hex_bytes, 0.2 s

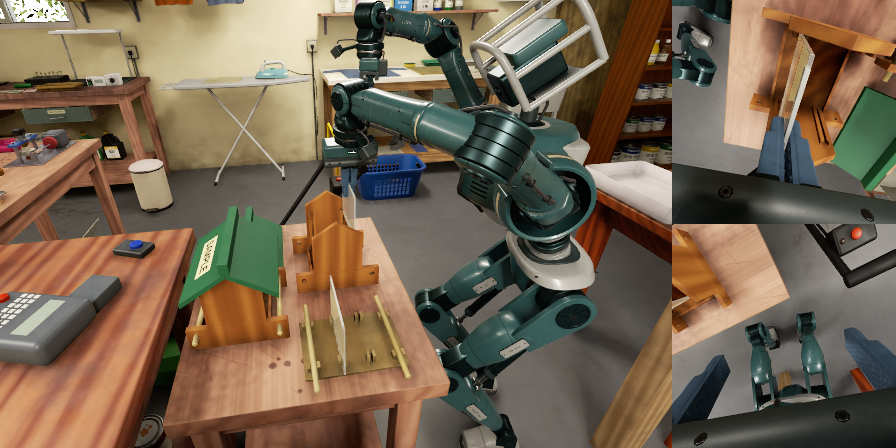R 81 221 994, 0 100 0, 8 0 100, 110. L 21 351 756, -2 99 13, -99 0 -16, 3. Base. Camera 560, -1 50 87, 100 2 0

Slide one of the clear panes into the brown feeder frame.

80080080080080080000082D804924800800800FFF800800800
